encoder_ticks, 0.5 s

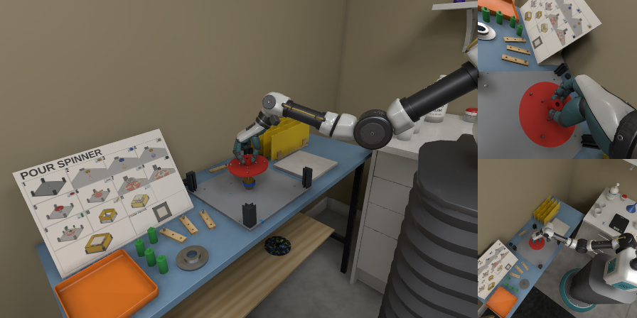R joints 44 -5 61 16 -72 -28, 653 -126 135, 0 3 -100, 86 51 2, 19, tips 15 30 124, 24 63 124, 5 64 124, -10 43 56, -22 42 51. Torso joints 442. Base. Camera 197 648 573, 48 -76 -44, -86 -52 -5
2548,1993,2746,2226,1228,1724,19,15,30,124,24,63,124,5,64,124,-10,43,56,-22,42,51,442,0,0,2048

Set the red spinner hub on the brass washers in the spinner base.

2547,2021,2738,2311,1235,1711,4,18,62,110,21,48,119,5,50,118,-10,43,56,-22,42,51,442,0,0,2048
